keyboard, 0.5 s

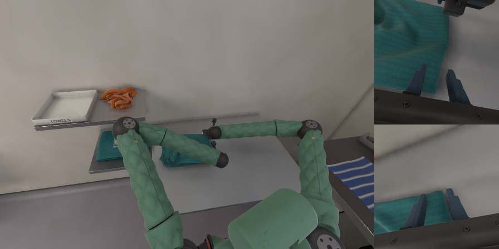R 162 902 902, -12 71 70, 99 7 10, 37. L 171 901 699, -9 71 70, 100 7 5, 37. Base. Camera 966, 1 67 74, 100 -2 0

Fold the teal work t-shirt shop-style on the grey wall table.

R> a1 f36 q1 j2 L> f37 j1
